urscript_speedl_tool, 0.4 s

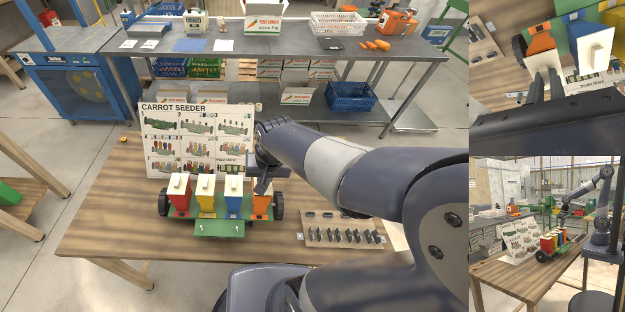R 85 512 341, 1 99 16, -100 0 4, 13. Base. Camera 716, 0 76 65, 100 0 0

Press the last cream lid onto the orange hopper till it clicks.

speedl(in_tool([-0.002, 0.002, 0.007, 0.00, 0.00, 0.00]), a=5)
rq_move(255)
set_base([0.000, 0.000, 0.000])
